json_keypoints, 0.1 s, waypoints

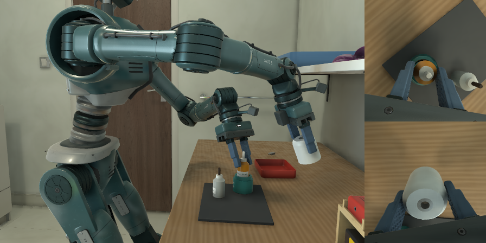R 599 -106 948, 36 9 -93, 26 -97 1, 57. L 444 -35 876, 26 -34 -90, -78 -62 1, 33. Base. Camera 376 -945 1129, -12 98 -14, 99 12 0
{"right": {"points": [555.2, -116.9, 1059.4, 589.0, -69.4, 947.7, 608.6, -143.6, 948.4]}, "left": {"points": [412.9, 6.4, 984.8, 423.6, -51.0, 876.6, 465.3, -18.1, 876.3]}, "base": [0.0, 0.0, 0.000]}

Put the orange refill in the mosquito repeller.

{"right": {"points": [554.3, -116.3, 1059.2, 589.3, -73.3, 947.6, 606.4, -138.3, 948.2]}, "left": {"points": [413.3, 6.7, 964.7, 425.5, -49.7, 856.6, 464.6, -18.8, 856.4]}, "base": [-0.1, 0.2, 0.000]}
